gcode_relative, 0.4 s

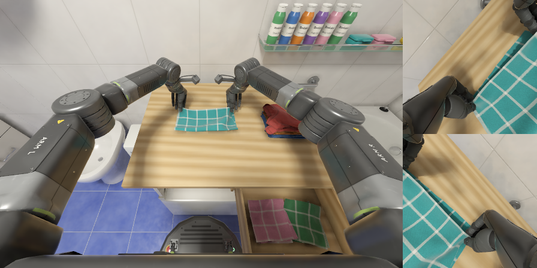R 635 -146 857, -32 -5 -94, 93 15 -33, 0, tips 14 40 125, 22 49 125, 4 47 125, -13 47 122, -28 49 109. L 639 97 856, -32 7 -95, -92 21 32, 0, tips 14 -40 125, 21 -51 126, 4 -48 126, -13 -47 122, -28 -49 110. Base. Head 0 50. Camera 96 0 1364, 60 0 -80, 0 -100 0

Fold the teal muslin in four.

T1 G91 G1 X7.7 Y0.6 Z-7.9 A-0.4 B0.7 C0.0 S0.0
T2 G91 G1 X7.6 Y-0.8 Z-7.5 A0.1 B1.1 C0.0 S0.0
